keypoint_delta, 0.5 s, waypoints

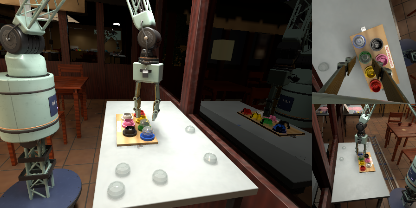R -26 304 772, 1 100 0, -97 1 26, 68. Base. Camera 385, 2 31 95, 100 -7 0

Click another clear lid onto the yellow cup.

R695503523501501525495500478 B500500500
